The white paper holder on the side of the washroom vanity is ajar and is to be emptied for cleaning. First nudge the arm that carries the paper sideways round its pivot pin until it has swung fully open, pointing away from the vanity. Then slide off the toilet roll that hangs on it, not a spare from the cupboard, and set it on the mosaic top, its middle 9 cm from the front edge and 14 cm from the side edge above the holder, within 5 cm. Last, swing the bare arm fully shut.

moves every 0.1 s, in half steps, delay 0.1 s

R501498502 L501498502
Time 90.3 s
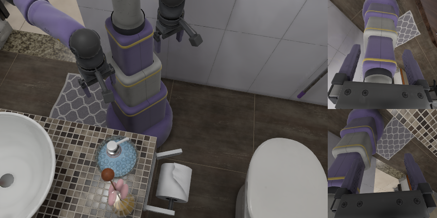C563 R463657341500600500418500442068e420604377 L510652377500600500418500442068e512612433

R501502504 L501502502
R499512504e499512498 L499514504e500514498
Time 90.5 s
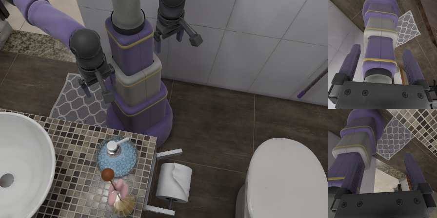C563 R463657341500600500418500442068e420604377 L510652377500600500418500442068e512612433

R499526504e497526495 L499526504e500530498
R501538502e499538496 L499538504e500540498
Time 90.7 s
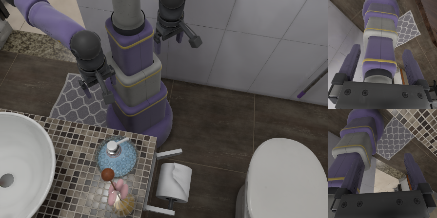C563 R463660341500600500418500442068e420607377 L510655377500600501418500442068e512615433

R501546502e501542496 L501546502e500542498
R500552502e503542497 L501552502e500542498
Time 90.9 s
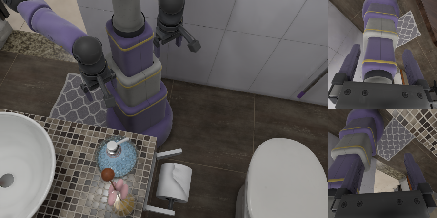C563 R463665341500600500418500442068e420612377 L510660377500600500418500442068e512620433

R500546502e501540496 L501546502e500540498
R501538504e501540496 L499540504e500540498
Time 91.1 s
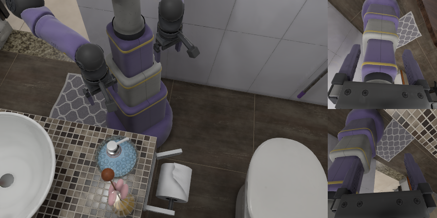C563 R463671341500600500418500442068e420616377 L510666377500600501418500442068e512624433

R501536504e500540498 L499538504e500540498
R499538504e501540496 L501540504e500540498
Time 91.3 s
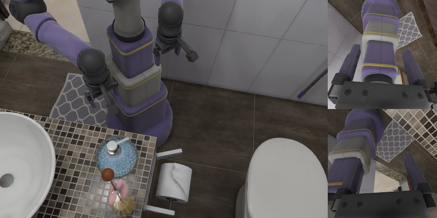C563 R463674341500600500418500442068e420619377 L510669377500600500418500442068e513626433

R500538502e499540496 L501538502e500540498
R501538502e499540496 L500536502e501540496
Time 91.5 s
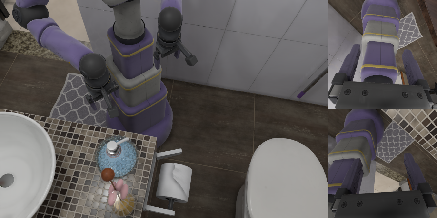C563 R463680341500600500418500442068e420625376 L510675377500600500418500442068e513633433

R501538502e501540496 L500538502e501540496
R500538502e501538496 L501540502e500540498
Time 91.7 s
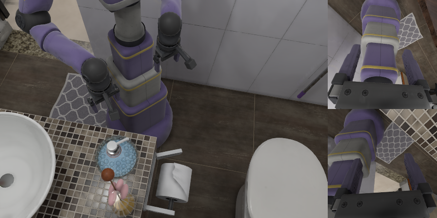C563 R463684341500600500418500442068e420629376 L510679377500600500418500442068e513638433

R500538502e499538496 L501540502e500540498
R501534502e499538496 L499534504e500540498
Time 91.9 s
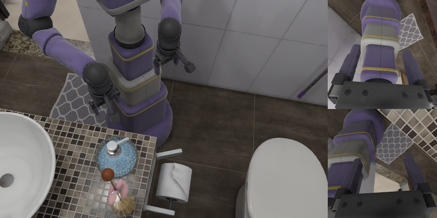C563 R463689341500600500418500442068e420634376 L510684377500600500418500442068e513642433

R501524502e498536493 L500524502e501540496
R500512502e496522493 L501514502e501526496
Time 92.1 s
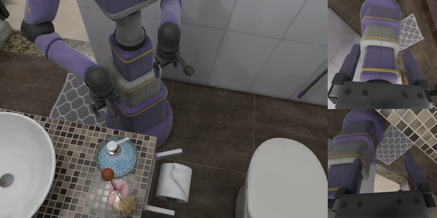C563 R463691341500600500418500442068e419636376 L510686377500600500418500442068e513644433

hold
hold
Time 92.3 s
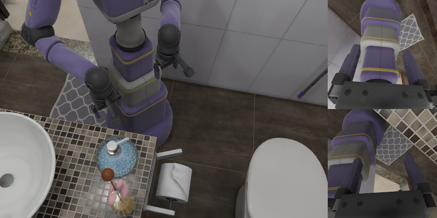C563 R463692341500600500418500442068e419639375 L510687377500600500418500442068e513648433

hold
hold
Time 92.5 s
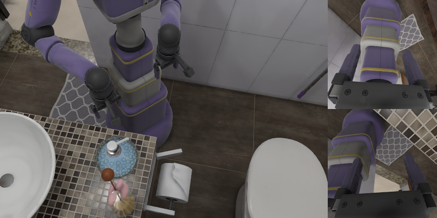C563 R463692341500600500418500442068e419638375 L510687377500600500418500442068e513648433

R500500502498500500496
R496502491493496494500
R491506479488492489490
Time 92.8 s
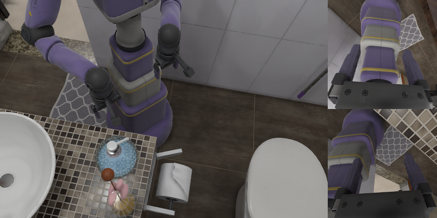C563 R463692340501600499419500442067e418638375 L510687377500600500418500442068e513648433

R485508470483488486500
R480510462480484481494
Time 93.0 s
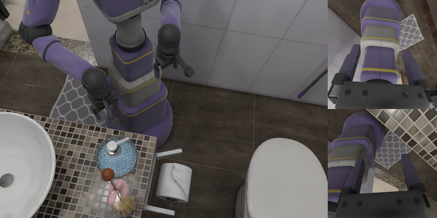C563 R461693337506600494421501439058e415637376 L510687377500600500418500442068e513648433

R479510460478482480500
R479508458476484480494
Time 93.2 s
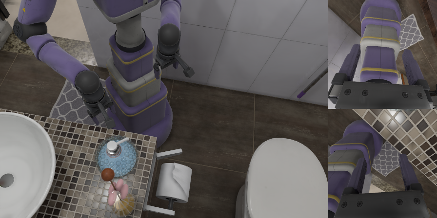C563 R460694334512599489424502435052e413636376 L510687377500600500418500442068e513648433

R481506458477484478500
R481508458479484478494
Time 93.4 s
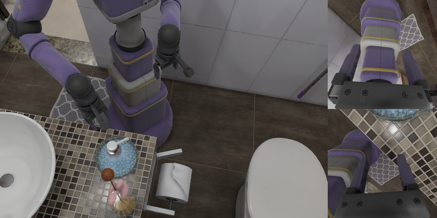C563 R457696328523595480429502429046e409633377 L510687377500600500418500442068e513648433

R488510456478484480500
R497510452480486483500
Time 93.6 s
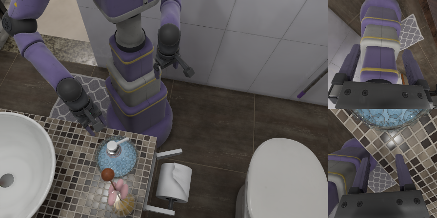C563 R455697323532591475434502425040e408632376 L510687377500600500418500442068e513648433

R512508458486492488500
R526504469
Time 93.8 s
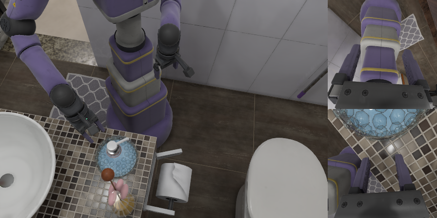C563 R455698319537588471437501422040e409632374 L510687377500600500418500442068e513648433

R530502479
R527500484
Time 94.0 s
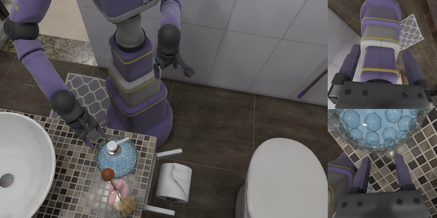C563 R458699314540587469438500421040e413634371 L510687377500600500418500442068e513648433

R524498485
R524496485
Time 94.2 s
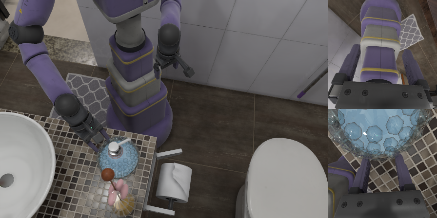C563 R461699312539587469438500421040e416634370 L510687377500600500418500442068e513648433

R525496483
R522498485
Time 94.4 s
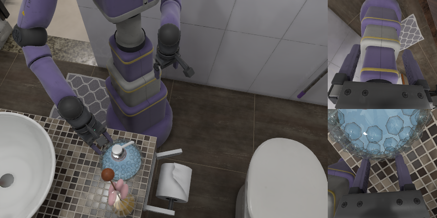C563 R463699311539587469438500421040e417635369 L510687377500600500418500442068e513648433

R519498488
R516496492
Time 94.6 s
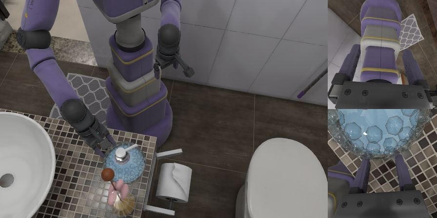C563 R465699309539587469438500421040e420635367 L510687377500600500418500442068e513648433

hold
hold
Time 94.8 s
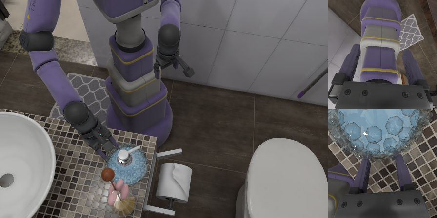C563 R467699307539587469438500421040e421636366 L510687377500600500418500442068e513648433

R501498502
hold
R501498504 L503500505
R494498517 L520502517
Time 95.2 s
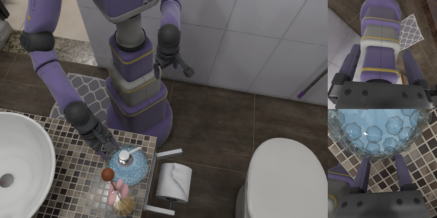C563 R467699307539587469438500421040e422636366 L510687377500600500418500442068e513648433

R489496534498500500497 L541506533
R498486549498506500500 L561510546
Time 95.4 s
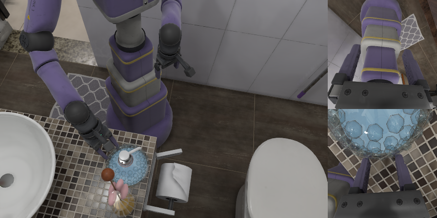C563 R467699309539587469438500421040e419636369 L513688379500600500418500442068e515648436

R514472559498514500493 L575512555
R536458556497520497500 L580512559
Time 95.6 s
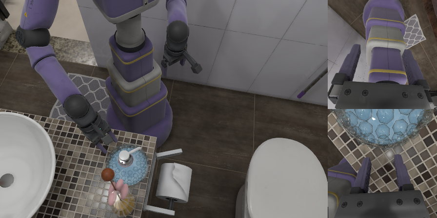C563 R467697315539586467436500423033e416636374 L520689384500600500418500443068e519648442

R554448550497524495495 L581512557
R561444546495528497500 L579512556
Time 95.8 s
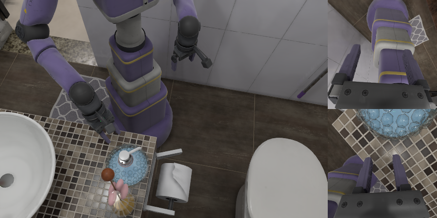C563 R470693320537586464431499427032e416637377 L527690389500600500418500443068e522647445

R564444542495528497494 L581512557
R566444535495528495500 L578512558
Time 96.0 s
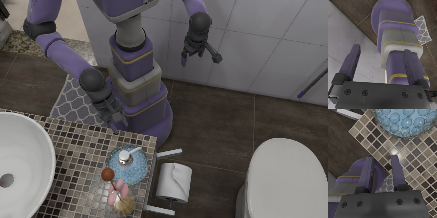C563 R477687324534584459424499435027e419641382 L536692395500600500418500443068e526646451

R572444524495526495494 L576512558
R578448509495524497500 L564510549
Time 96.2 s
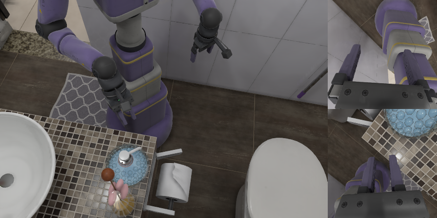C563 R484681328531583454418499443021e426644386 L545693402500600500418500443068e530643455

R582456493493520496494 L549508537
R582462477493516496500 L526504519
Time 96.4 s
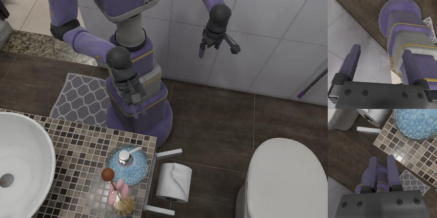C563 R495674329527581448412499453009e440647386 L554695408499600500418500442068e534640460

R580466466495512497500
R578470459495510497500 L498498501
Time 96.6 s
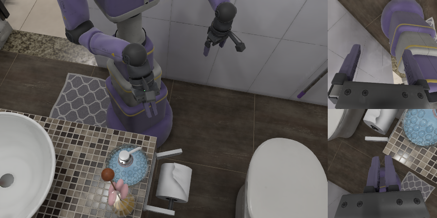C563 R504670326525580445409499458008e451647382 L556695410499600500418500442068e534640460

R574474458495510497492
R562476464495508497500
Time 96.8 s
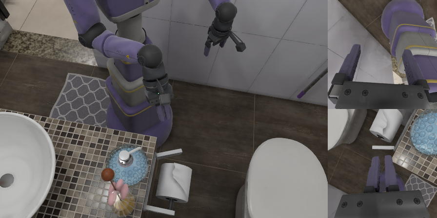C563 R513668321523578442407499462001e460645379 L556695410500600500418500442068e534640461

R548480473495506497500
R524490485
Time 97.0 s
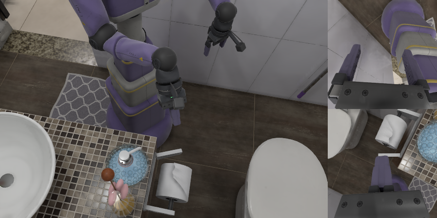C563 R518666318522577441406499465000e463643377 L556695410500600500418500442068e534640461

hold
hold
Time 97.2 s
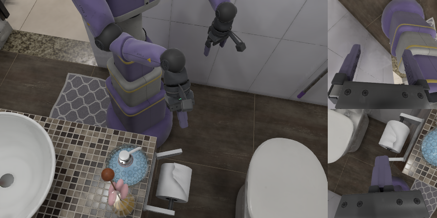C563 R522664316521577439406499466000e466642376 L556695410500600500418500442068e534640461

hold
R498498500
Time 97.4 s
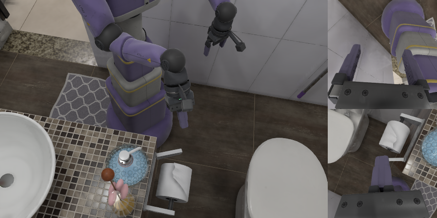C563 R522664316522576439406500466000e466642376 L556695410500600500418500442068e534640461

hold
hold
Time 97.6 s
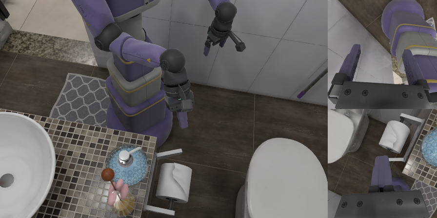C563 R522664316522576439406500466000e466642375 L556695410500600500418500442068e534640461

L496498501
hold
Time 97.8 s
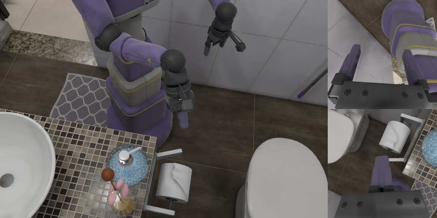C563 R522664316522576439406500466000e466642375 L556695410500600500418500442068e534640461

hold
hold
R496502501 L498500500
